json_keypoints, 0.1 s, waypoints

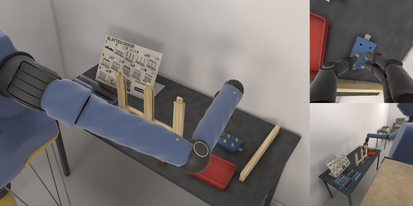R 829 -575 91, 27 0 -96, 91 32 25, 16, tips 0 -20 177, 15 19 178, -15 19 178. Base. Camera -402 -1056 1331, 62 46 -64, 60 -80 0
{"arm": {"points": [796.9, -575.6, 207.1, 812.3, -581.1, 86.9, 845.5, -569.4, 96.1], "thumb": [0.0, -20.1, 176.9], "index": [15.2, 18.7, 177.9], "middle": [-15.2, 18.8, 178.0]}, "base": [0.0, 0.0, 0.000]}

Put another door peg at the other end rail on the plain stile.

{"arm": {"points": [830.1, -584.1, 211.4, 833.2, -591.5, 90.3, 866.4, -577.3, 95.8], "thumb": [0.0, -20.9, 177.1], "index": [15.2, 18.6, 177.9], "middle": [-15.2, 18.8, 177.9]}, "base": [0.3, 0.2, 0.001]}
